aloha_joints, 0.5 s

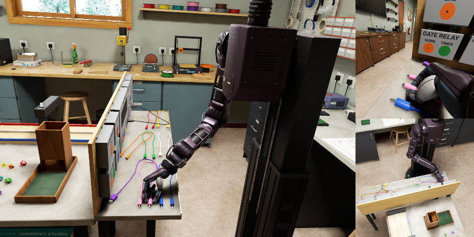R joints -1 13 -51 91 -20 -32 80, 358 85 10, 9 56 -82, 100 -3 9, 3, tips 17 29 104, 13 53 105, 5 36 62, -8 34 56, -18 33 50. Torso joints 788. Base. Camera 358 810 611, -10 -92 -38, -100 8 6
[-0.017, 0.231, -0.886, 1.588, -0.345, -0.552, 1.391, 0.04, 0.017, 0.029, 0.104, 0.013, 0.053, 0.105, 0.005, 0.036, 0.062, -0.008, 0.034, 0.056, -0.018, 0.033, 0.050, 0.788, 0.000, 0.000, 0.000]

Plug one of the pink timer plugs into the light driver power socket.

[-0.022, 0.252, -0.885, 1.636, -0.327, -0.589, 1.380, 0.00, 0.015, 0.047, 0.096, 0.017, 0.032, 0.097, 0.005, 0.036, 0.059, -0.008, 0.034, 0.053, -0.017, 0.033, 0.049, 0.788, 0.000, 0.000, 0.000]
